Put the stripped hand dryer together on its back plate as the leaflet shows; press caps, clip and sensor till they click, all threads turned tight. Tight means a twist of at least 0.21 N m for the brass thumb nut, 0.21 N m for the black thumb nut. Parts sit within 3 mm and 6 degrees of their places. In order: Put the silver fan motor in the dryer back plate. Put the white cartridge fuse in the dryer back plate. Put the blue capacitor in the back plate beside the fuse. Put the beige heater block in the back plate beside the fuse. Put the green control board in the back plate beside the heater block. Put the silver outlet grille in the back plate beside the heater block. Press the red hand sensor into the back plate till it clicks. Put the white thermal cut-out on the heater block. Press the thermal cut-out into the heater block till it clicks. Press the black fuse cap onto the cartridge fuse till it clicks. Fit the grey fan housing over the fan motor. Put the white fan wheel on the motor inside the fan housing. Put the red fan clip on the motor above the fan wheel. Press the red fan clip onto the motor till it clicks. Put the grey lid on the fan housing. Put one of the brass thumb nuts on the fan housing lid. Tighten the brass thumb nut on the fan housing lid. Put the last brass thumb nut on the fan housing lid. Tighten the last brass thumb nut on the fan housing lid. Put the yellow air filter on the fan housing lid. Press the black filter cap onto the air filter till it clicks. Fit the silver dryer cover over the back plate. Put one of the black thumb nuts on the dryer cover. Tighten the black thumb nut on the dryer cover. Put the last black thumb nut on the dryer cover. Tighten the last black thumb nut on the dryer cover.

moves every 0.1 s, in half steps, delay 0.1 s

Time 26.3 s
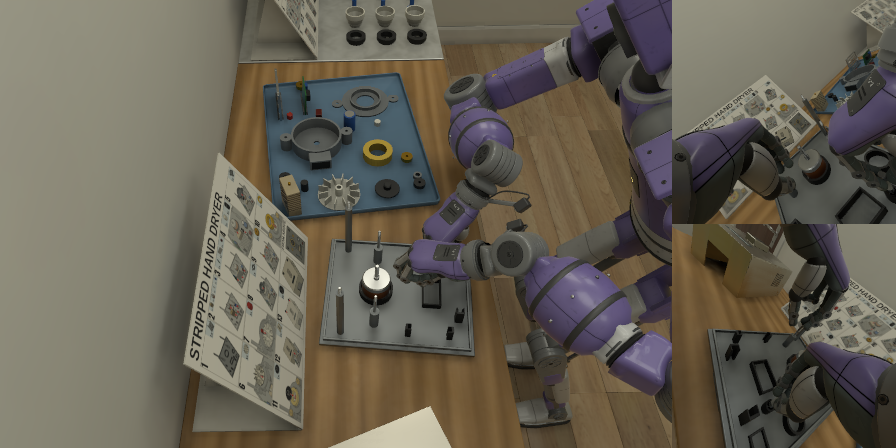C551 R551739422497600502418498443001t515537624i524552625m506555625r490542557e574712508 L535723399476597509591526467012t515467625i523440626m506439625r490460566e616681327

R500506500
R500506500
hold
hold
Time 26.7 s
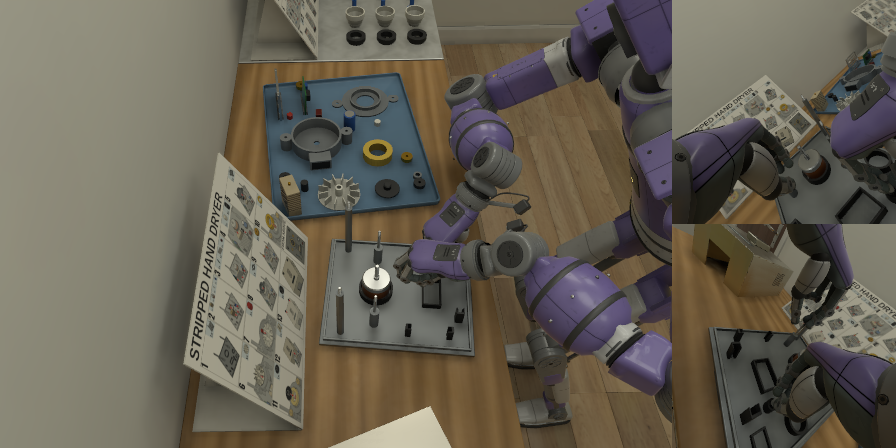C551 R551741422497600502418498443001t515537624i524552625m506555625r490542557e574713509 L535723399476597509591526467012t515467625i523440626m506439625r490460566e616681327

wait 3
R500510500
R500518500
R500518500
R500512500
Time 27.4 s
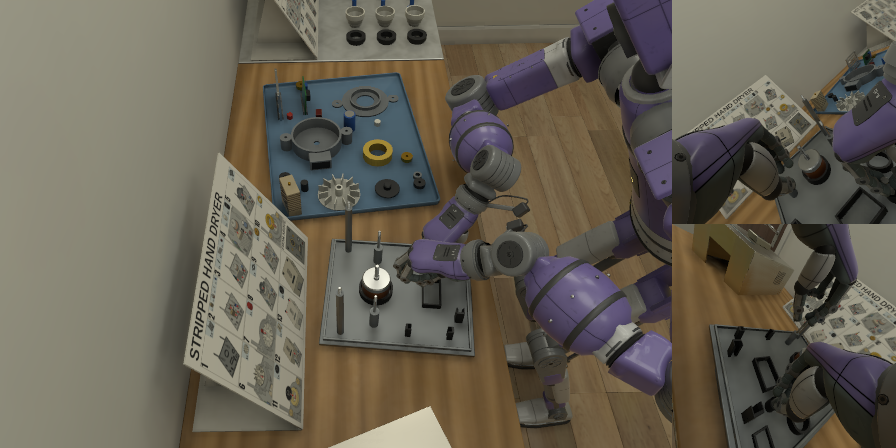C551 R551743422497600501418498443001t515537624i524552625m506555625r490542557e575713509 L535723399476597509591526467012t515467625i523440626m506439625r490460566e616681327

hold
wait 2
R500502500t500503499i500499499m500498499
Rt500501500i500499500m500499500
Rt500499500i500501500m500501500
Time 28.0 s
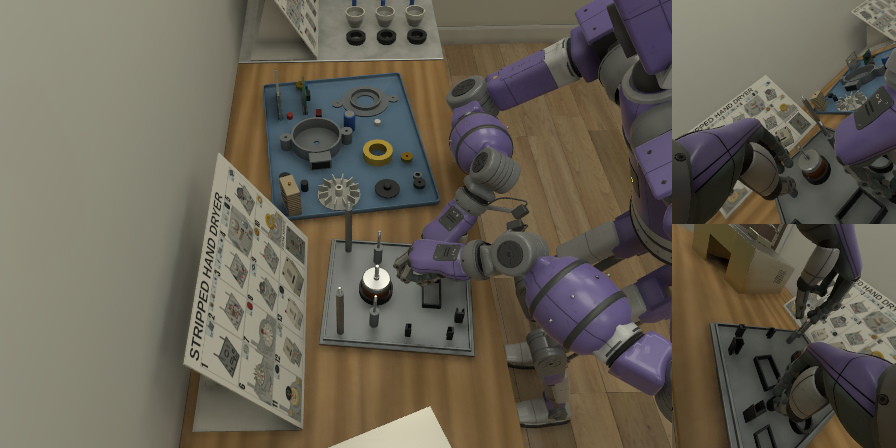C551 R551744422497600502418498443001t515537624i524552625m506555625r490542557e576714509 L535723399476597509591526467012t515467625i523440626m506439625r490460566e616681327

Rt500498500i500502500m500502500
Rt500498500i500503500m500503500
Rt500497500i500503500m500503500
Rt500494500i500510500m500508500r500499503
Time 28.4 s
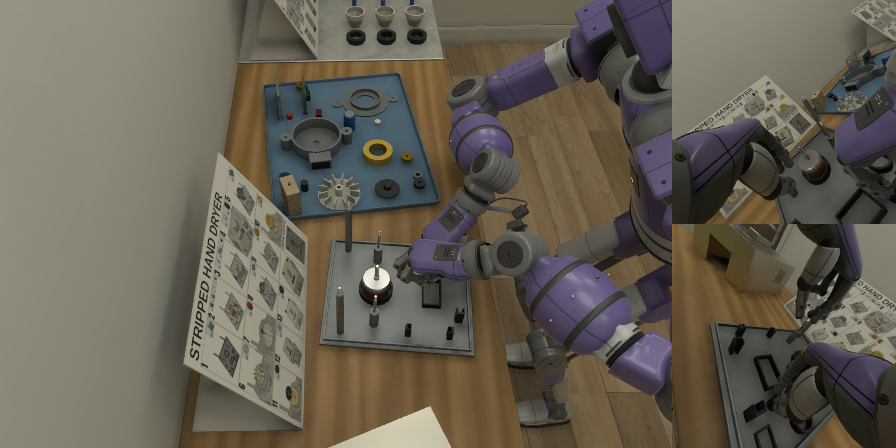C551 R551744422497600502418498443006t515535624i524554625m506557625r490542557e576714509 L535723399476597509591526467012t515467625i523440626m506439625r490460566e616681327

Rt500495500r500499505
Rr500498506
Rr500499505
R500486500r500500504
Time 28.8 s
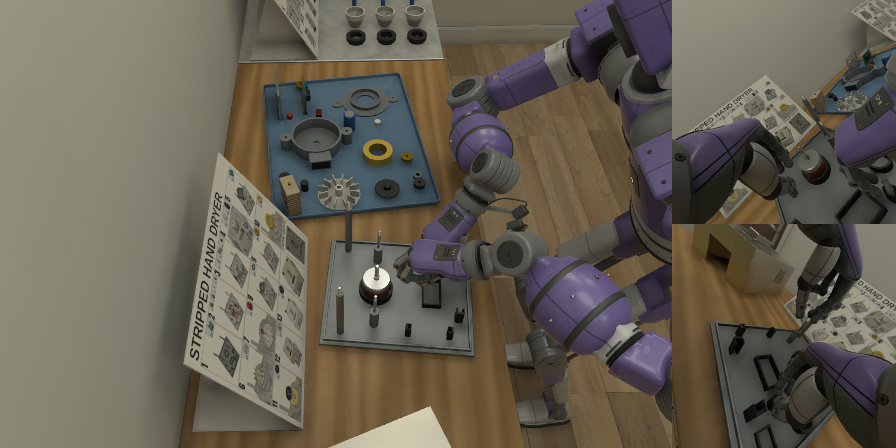C551 R551744422497600502418498443019t515530624i524564625m506564625r490541562e576714509 L535723399476597509591526467012t515467625i523440626m506439625r490460566e616681327

R500460500r500500502
R493442519500504500500t500499500i500501500m500501500r500500501
R479442553500512500500e489470535
R466456588499518498500t500498500i500502500m500502500e498472568
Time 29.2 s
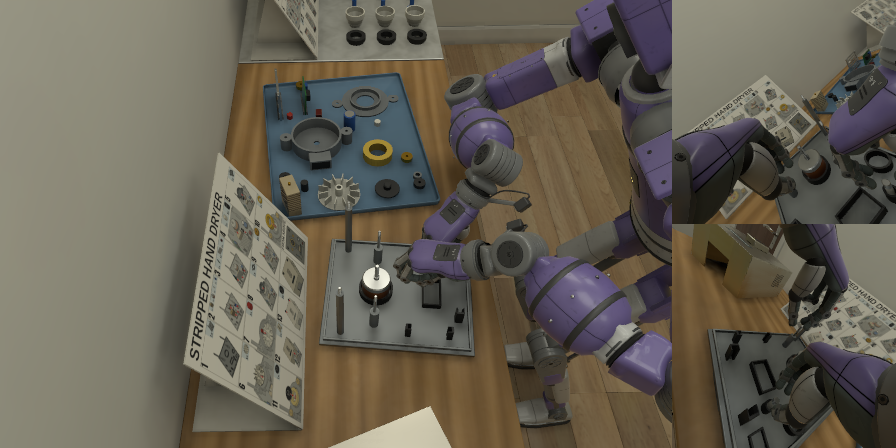C551 R551737423497600501418498443021t515529624i524565625m506565625r490540566e574712509 L535723399476597509591526467012t515467625i523440626m506439625r490460566e616681327

R456470613499522498500
R452482625501524497500t500498500i500502500m500502500
R451482628502526499500
R450484631500526500500t500497500i500502500m500502500
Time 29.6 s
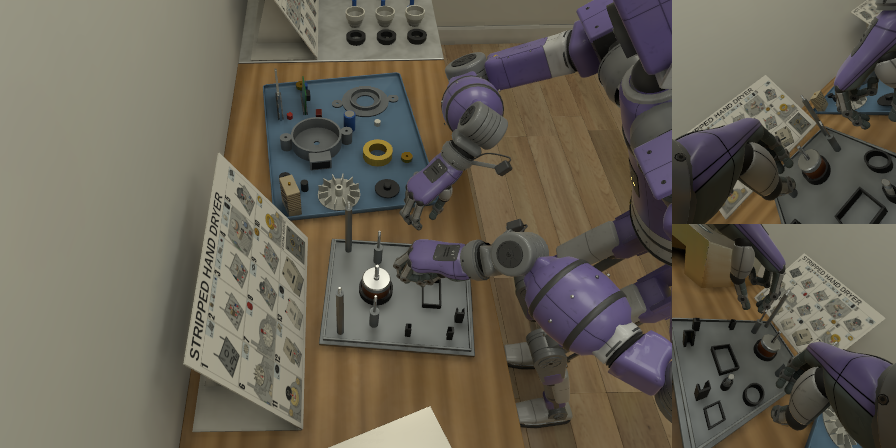C551 R543731444498600501410498456025t515527624i524567625m506567625r490540566e576707526 L535723399476597509591526467012t515467625i523440626m506439625r490460566e616681327

R449486629500526500500i500502500e542470592
R452490625499524498500t500497500i500503500m500503500e543466582
R450488626499526498500m500502500e544466574
R450490631499526498500t500498500i500502500m500503500
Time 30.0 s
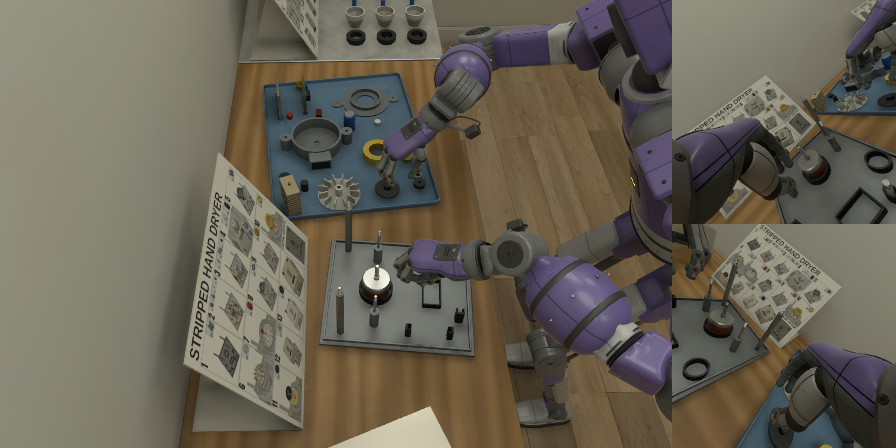C551 R533727470498600501404499473030t515524624i524569625m506569625r490540566e584702544 L535722399476597509591526467012t515467625i523440626m506439625r490460566e616681327

R449490629500526500500
R451494628500526500500t501497500i500502500m500502500
R451496628500526500500
R451496628500524500500t500497500i500503500m500502500
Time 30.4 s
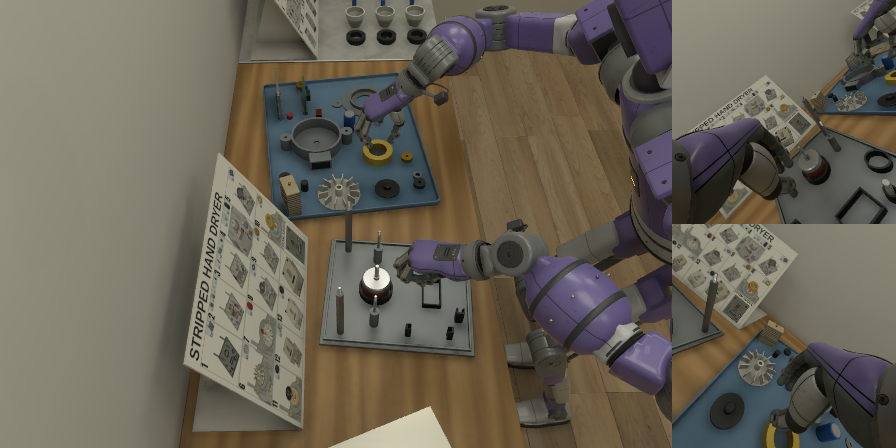C551 R522726497499600500400499491035t515522624i524571625m506572625r490540566e593696556 L535723399476597509591526467012t515467625i523440626m506439625r490460566e616681327

R451496628500524500500e524472527
R452498625500524500500t500498500i500502500m500502500
R453504620500524500500
R466520588500518500500m500501500
